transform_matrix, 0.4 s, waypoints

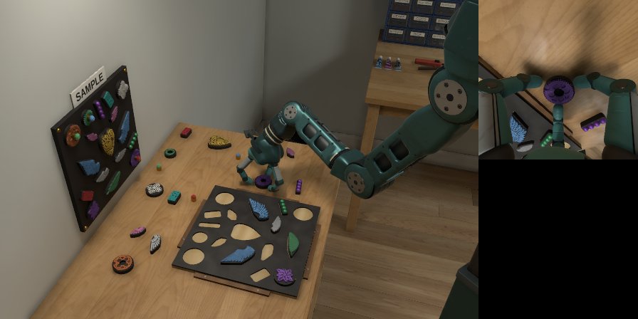R 544 89 6, 3 5 -100, -47 -88 -5, 56, tips 0 -37 143, 31 18 142, -31 18 142. Base. Camera -316 722 906, 67 -43 -61, -54 -84 0
matrix: 0.883 -0.469 0.027 0.544 -0.469 -0.882 0.047 0.089 0.002 -0.054 -0.999 0.006; gripper: 0.056; thumb: 0.000 -0.037 0.143; index: 0.031 0.018 0.142; middle: -0.031 0.018 0.142
base: 0.000 0.000 0.000

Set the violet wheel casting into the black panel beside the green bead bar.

matrix: 0.883 -0.469 0.027 0.544 -0.469 -0.882 0.047 0.089 0.002 -0.054 -0.999 0.003; gripper: 0.048; thumb: 0.000 -0.032 0.137; index: 0.029 0.016 0.138; middle: -0.029 0.016 0.138
